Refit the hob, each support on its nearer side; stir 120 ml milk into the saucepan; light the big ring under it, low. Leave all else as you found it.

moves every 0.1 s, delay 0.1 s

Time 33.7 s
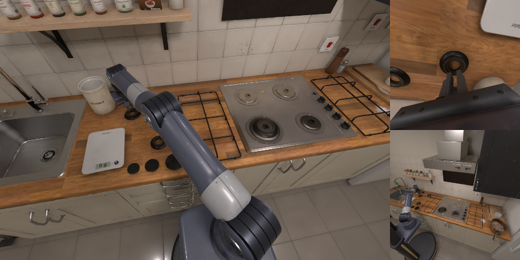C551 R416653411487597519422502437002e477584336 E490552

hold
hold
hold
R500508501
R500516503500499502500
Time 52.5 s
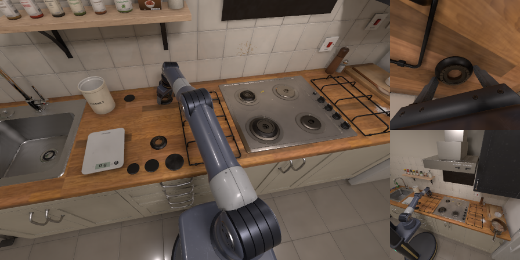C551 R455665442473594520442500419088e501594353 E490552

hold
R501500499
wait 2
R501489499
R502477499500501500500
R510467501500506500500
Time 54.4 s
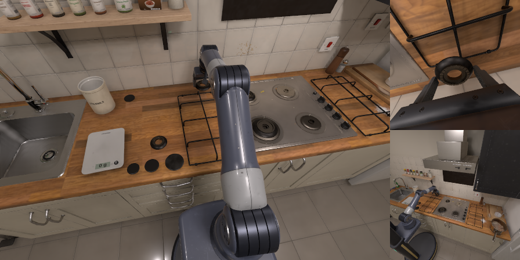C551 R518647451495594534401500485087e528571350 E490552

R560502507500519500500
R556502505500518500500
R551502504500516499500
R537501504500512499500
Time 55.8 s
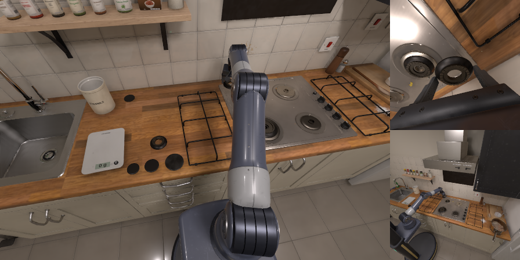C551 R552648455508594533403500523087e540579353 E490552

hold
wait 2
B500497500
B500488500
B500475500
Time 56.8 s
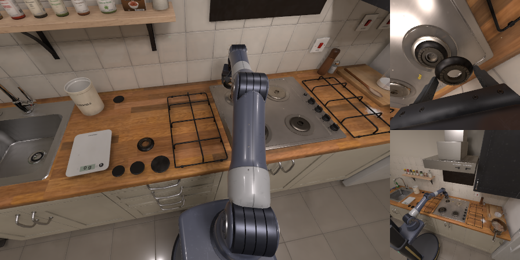C551 R552648455508594533403500523087e540579354 E490552

B500438500
B500440500
B500445500
B500452500
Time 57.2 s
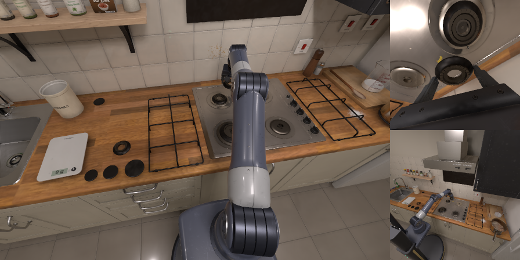C551 R551648455508594533403500523087e539579353 E490552

B500460500
B500470500
B500483500
hold
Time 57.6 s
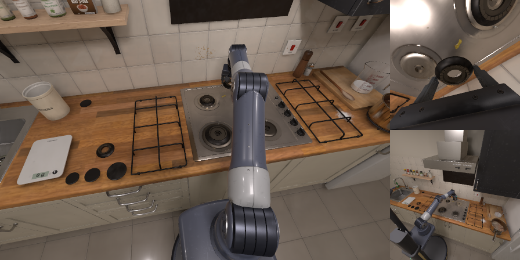C551 R551649455508594533403500523087e539579353 E490552

hold
hold
hold
hold
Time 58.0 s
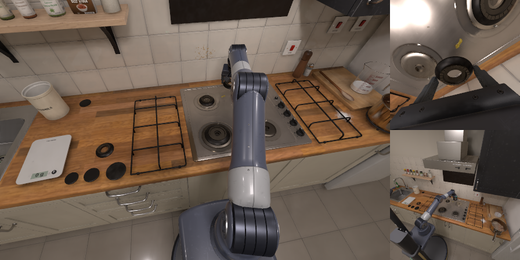C551 R552648455508594533403500523087e540578353 E490552

hold
hold
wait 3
R508501497
R517504495
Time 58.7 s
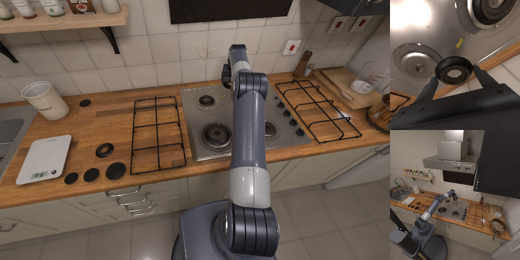C551 R553649455508594533403500523087e541578353 E490552

R528508492
R535510490
R538511489
R537511490
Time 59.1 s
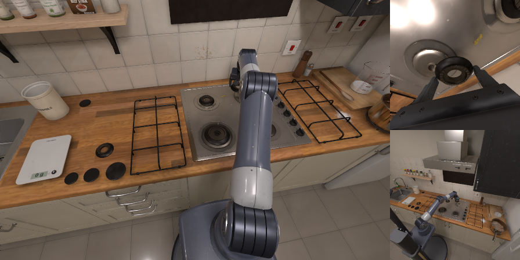C551 R567653452508594533403500523087e548577352 E490552

R531511491
R522510493
R512511496
R504511498
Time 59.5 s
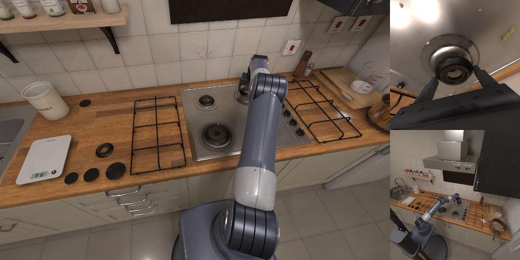C551 R577659449508594533403500523087e553579352 E490552

R501507499
hold
hold
hold
R499502498
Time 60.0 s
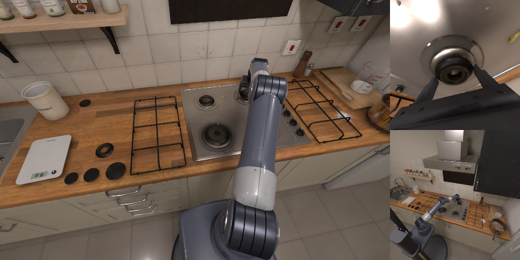C551 R578661449508594533403500523087e553580352 E490552

R499505496
hold
hold
R500499499
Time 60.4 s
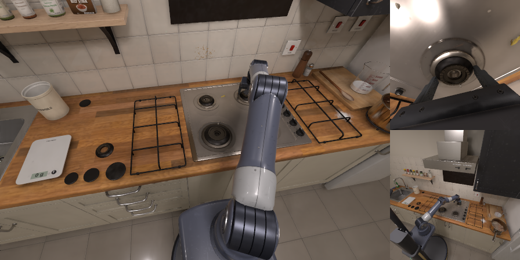C551 R577662448508594533403500523087e553580352 E490552

hold
R500499499500500500515
hold
hold
hold
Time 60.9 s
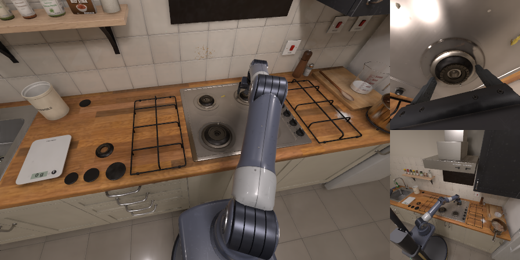C551 R577662448508594533403500523102e553580352 E490552

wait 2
R499488499501500500460
R494479496500499500460
R477479488499496500460
R460485480498493500460
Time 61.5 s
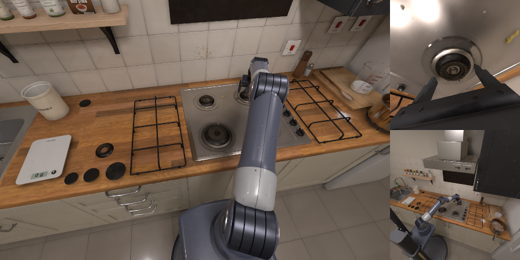C551 R575657447507594533402500522084e551573349 E490552

R450487475497491500460
R447489472497490500460
R445491471497489501460
R445492471497489501460
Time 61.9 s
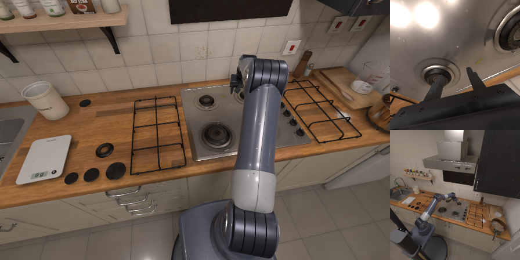C551 R556652438504595530401501510052e543562344 E490552

R445494471496489500460
R445495472497489500466
R445496471497489500500
R445497471496489500500
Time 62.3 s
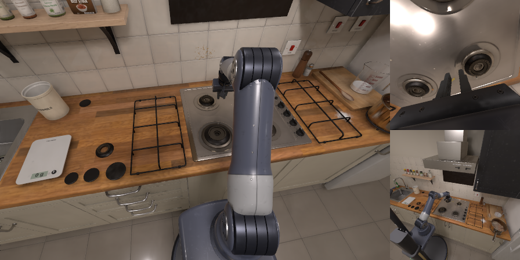C551 R529650424498597526400501491012e530550335 E490552

R446498472496489500500
R445498470497489500500
R446497471497490500500
R447497471497489500500
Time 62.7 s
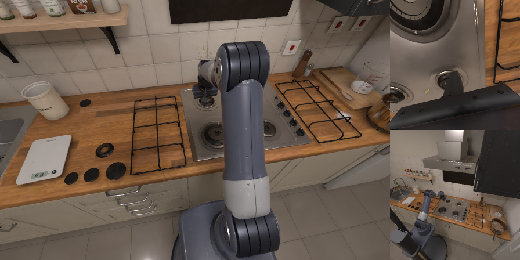C551 R505649411495598521403501475000e520546329 E490552

R445498471497489500500
R446499471497489499500
R445499471497489499500
R446498471497489499500
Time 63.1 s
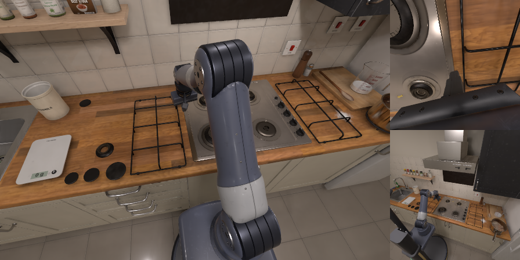C551 R480649398494599515409501459000e509545324 E490552

R446498471497489499500
R447499471497489499500
R446500471497489499500
R447500471497489499500
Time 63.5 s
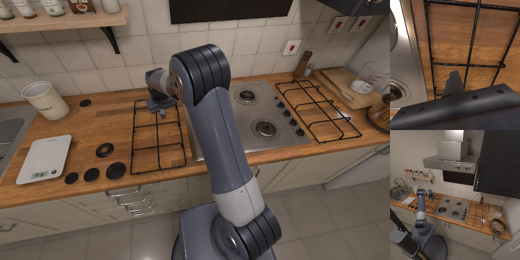C551 R457648386494599510417501444000e498547320 E490552

R447500471497489499500
R447500471498489499500
R447500471498489499500
R447501471498490498500
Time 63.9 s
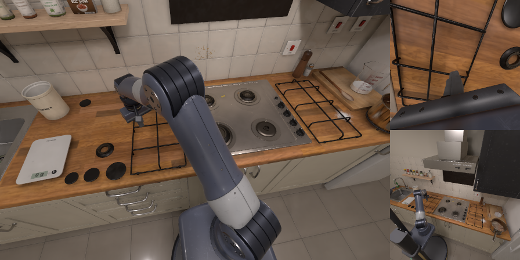C551 R432649373496600505428501431000e485552317 E490552

R448502472498490498500
R448503471498489499500
R452503473498489499500
R458502477498491498500
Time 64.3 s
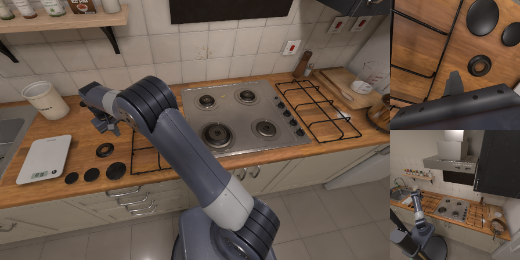C551 R409650361498600502440500420000e472562313 E490552

R468502482499494499500
R480501488499496500500
R491499494
R498499498500499500500
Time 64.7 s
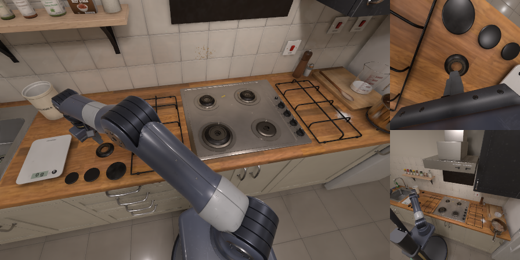C551 R397651354500600500447500415000e466570312 E490552

hold
hold
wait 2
R502499500
hold
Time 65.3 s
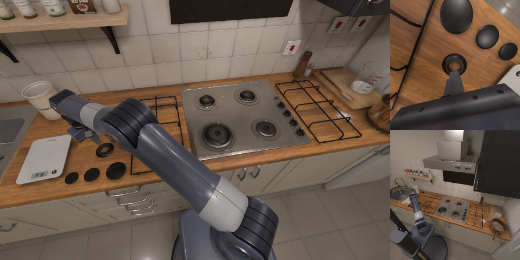C551 R396651354500600500448500415000e465570312 E490552

R502499500
hold
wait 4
R501508500
R500517500
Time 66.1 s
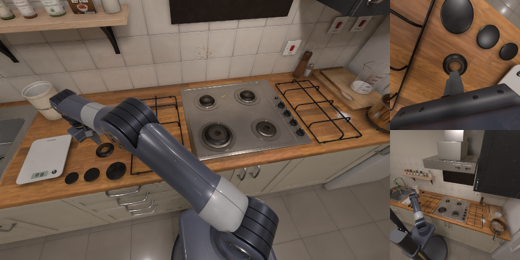C551 R396651354500600500448500415000e465570312 E490552

R500520500
R500517500
R501515500
R501513500
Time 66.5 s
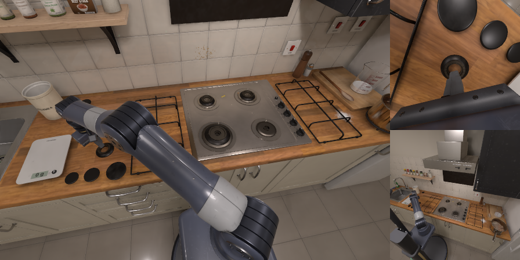C551 R396660355501600500448500415000e464574313 E490552

R501511500
R501511499
R501507499
R501502499500500500514
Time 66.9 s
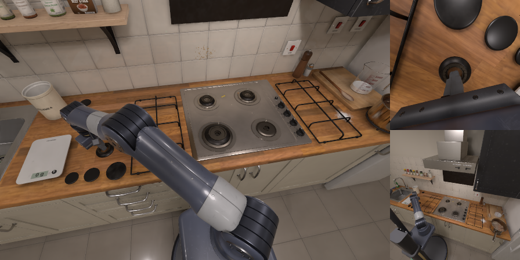C551 R396665355500600500448500415000e463576314 E490552

hold
hold
hold
hold
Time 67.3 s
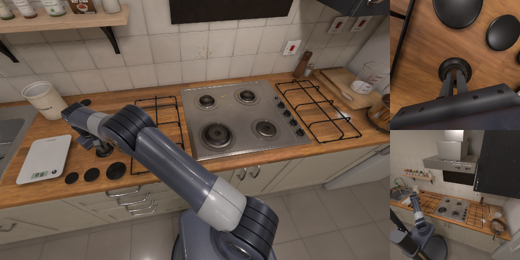C551 R396665355501600500448500415011e463576314 E490552

hold
R501487500
R504475500500501501500
R520470504500505501500
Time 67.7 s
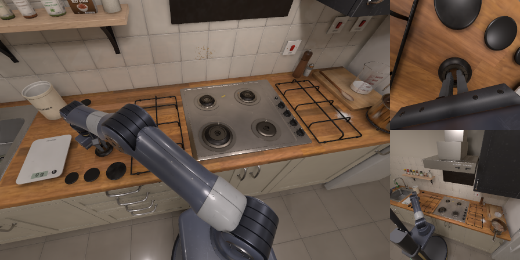C551 R397660355500600500447500415011e464573313 E490552

R538472509500510500500
R550474513500514500500
R556477513500515499500
R559481514500515499500
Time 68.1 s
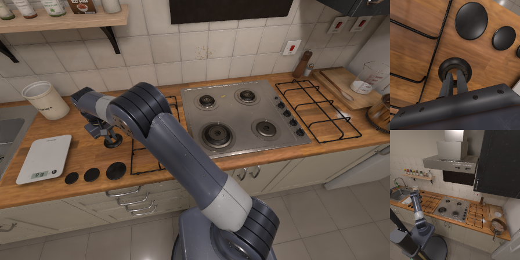C551 R413651359500600500435500424011e473561313 E490552

R560485514500515500500
R560490514500515500500
R562493515500515499500
R562496515500515499500
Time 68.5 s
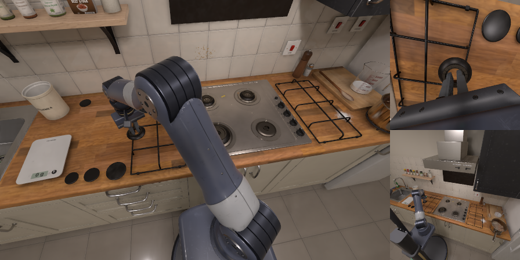C551 R442645367500600500417500444011e492545313 E490552

R562497514500515500500
R561498514500515500500
R562499515500515499500
R561500514500514499500
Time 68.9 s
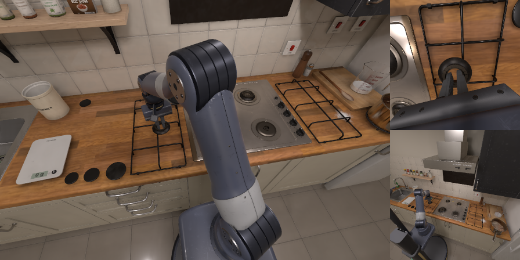C551 R466645372500600500408500462011e503540314 E490552

R561500514500514500500
R563500515500515500500
R562500515500515499500
R561501514500514499500
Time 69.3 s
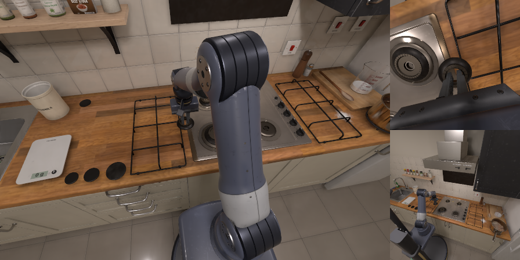C551 R496645380500600499401500486011e517537316 E490552

R561501514500514500500
R561501514500514500500
R561501514500514499500
R561502514500515499500
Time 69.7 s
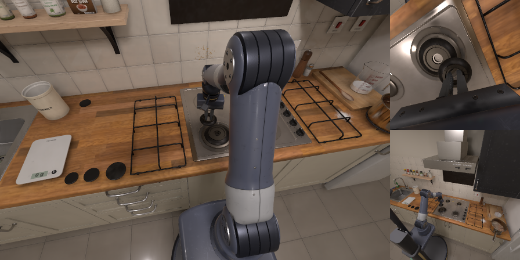C551 R523646386500600499400500508011e529538320 E490552

R561501514500515499500
R561501514500514499500
R561502514501514499500
R556502512501514500500
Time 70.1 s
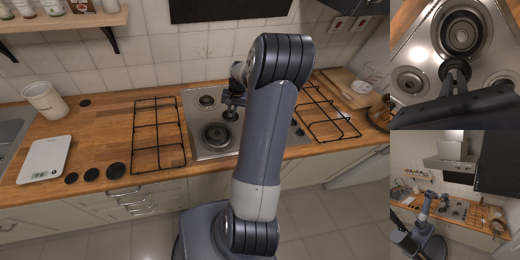C551 R549647393500600499405500530011e540541325 E490552

R549501511500512500500
R538500508500509499500
R526500505500506499500
R511499502
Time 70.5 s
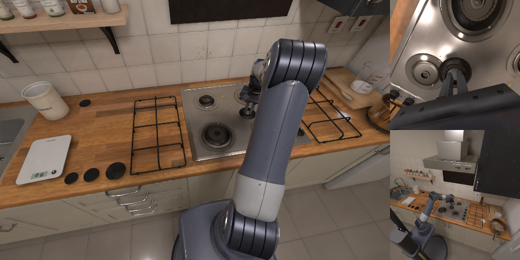C551 R566647397500600499410500544011e548546328 E490552

R503500500
hold
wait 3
R499499499
R498499499
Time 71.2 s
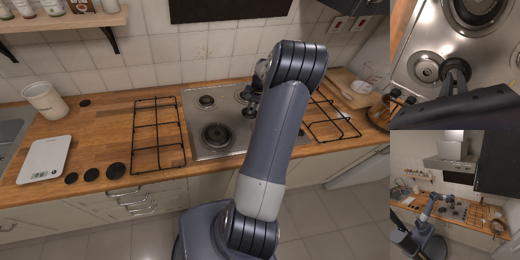C551 R567648397500600499410501544011e548546328 E490552

hold
hold
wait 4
R507502495
R515505491
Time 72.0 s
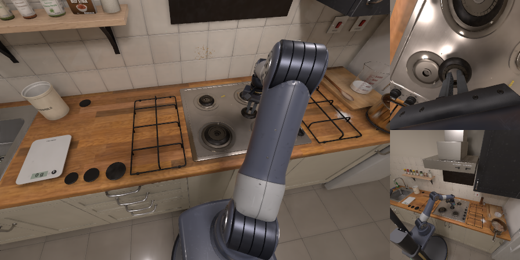C551 R567648397500600499410501544011e549546328 E490552

R524508487
R530511483
R533512482
R532512482
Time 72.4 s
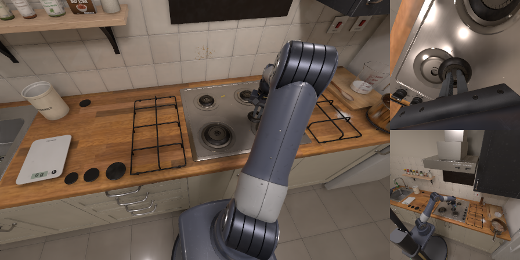C551 R576651392500600499410500544011e553546327 E490552

R526511486499500500500
R519510489
R510511494
R504512497
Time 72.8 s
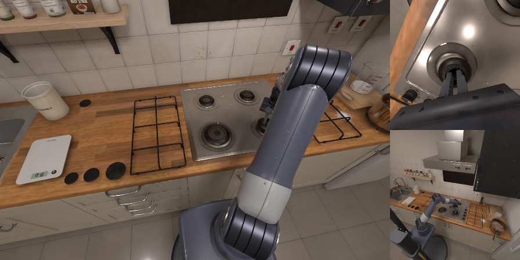C551 R589657386500600498410500544011e560548327 E490552

R501507499
R500502499
hold
hold
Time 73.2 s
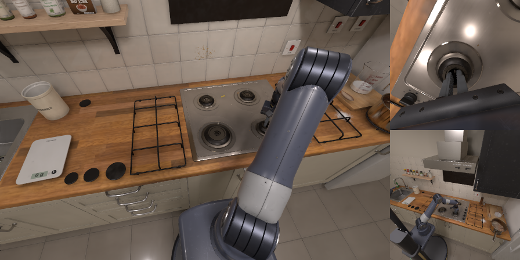C551 R589660386500600498410501544011e561549328 E490552

R499503499
R500506499
R500504499
hold
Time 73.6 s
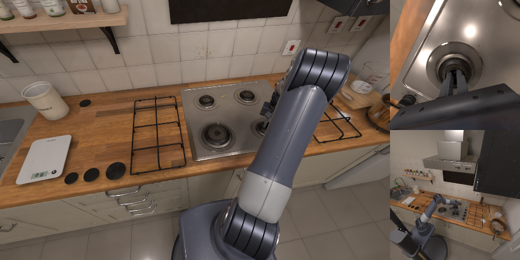C551 R589662385500600498410501544011e561550328 E490552

hold
R500499500500500500494
R500499500500500500494
R500499499500500500495
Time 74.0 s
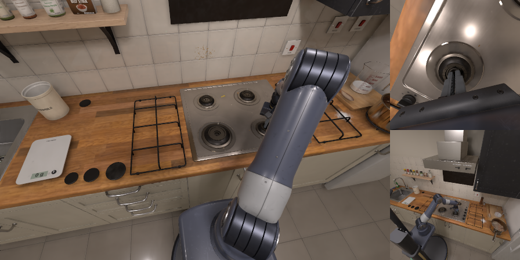C551 R589662386500600498410501544001e561550328 E490552

hold
hold
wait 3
R498489499501500500540
R493478497501498500540
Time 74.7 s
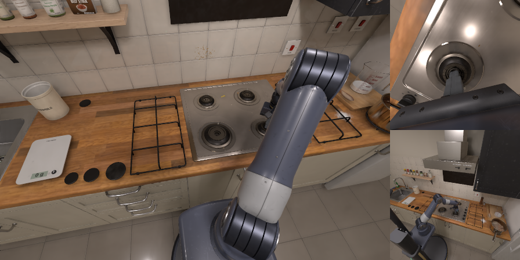C551 R589662385500600498410501544000e560549327 E490552

R475478491500493500540
R456484486500487500540
R446487482500484500540
R443489481500483500540
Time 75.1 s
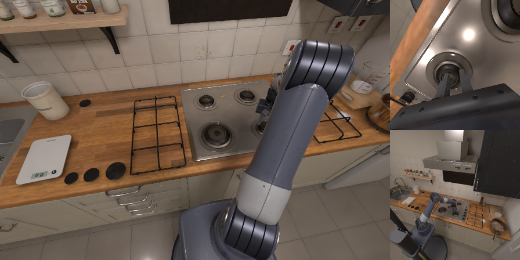C551 R576653381500600499405501531033e551540320 E490552

R441491480500482501540
R441492480500482501540
R441494480499482500540
R440496480500482500536
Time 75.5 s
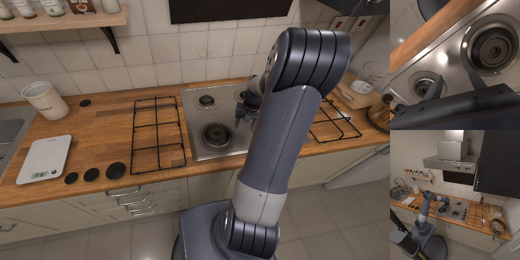C551 R553650373500600499400500508064e541534314 E490552

R439497480500482501500
R440497480500482501500
R441498481500482501500
R440498480500482501500
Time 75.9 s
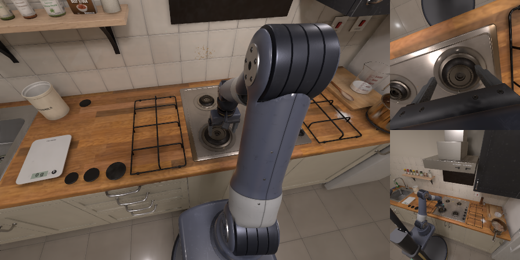C551 R523648364501600500403501476100e528530305 E490552

R440499480499482501500
R439499480499482501500
R439499481500482501500
R440499481500482501500
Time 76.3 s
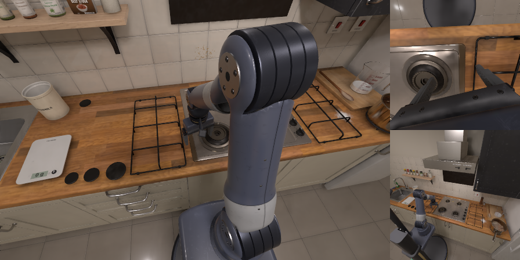C551 R497648355501600499413501451100e518529301 E490552

R440499481500482501500
R441499480500482501500
R441500480500482501500
R440500481500482501500
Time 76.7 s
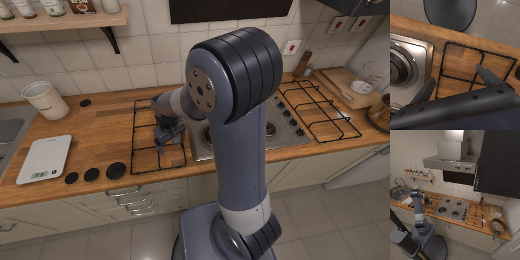C551 R474648347501600500428501431100e511531299 E490552

R440501481499482501500
R440501481499482501500
R440503480500482501500
R442504481500482501500
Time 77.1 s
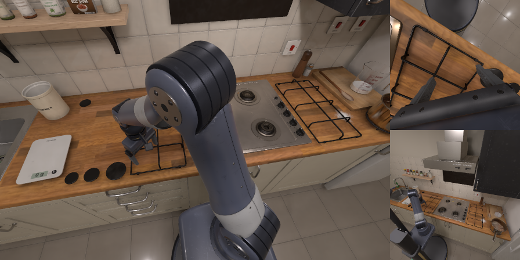C551 R448648338501600500450500414100e497535299 E490552

R444504482500483501500
R451505484500485501500
R463504487500489501500
R477503492500493501500
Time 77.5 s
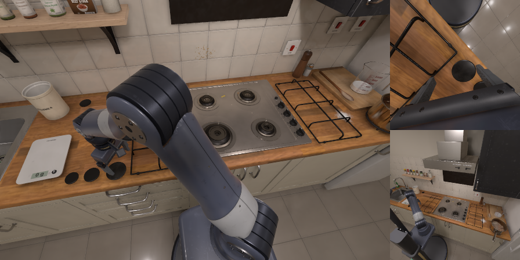C551 R422650330501600500475500403100e481544297 E490552

R488501496
R497500499499499500500
hold
hold
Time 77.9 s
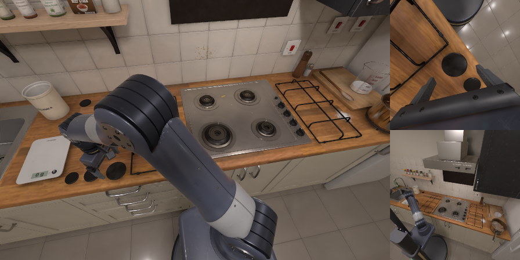C551 R417651328501600500480500402100e479546297 E490552

hold
hold
R502499500
R503499500
hold
